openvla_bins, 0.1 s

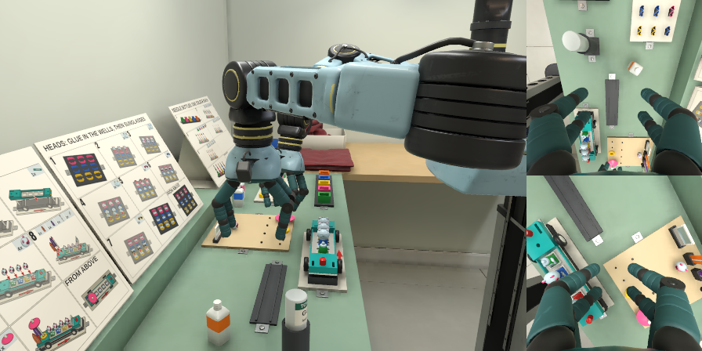R 44 69 942, -14 99 9, -76 -17 63, 36, tips 18 -26 131, 19 26 131, -19 26 131, -19 -26 131. L -13 80 613, 1 96 28, -99 -3 14, 69, tips 19 43 131, 19 -43 131, -19 -43 131, -19 43 131. Base. Camera 450, -1 -96 -28

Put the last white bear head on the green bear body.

121 126 134 130 141 128 82 128 128 128 128 128 128 128 128 128 128 128 128 128 128 128 128 128 128 159 128 128 128 128 128 128 128 128 128 128 128 128 128 128 128
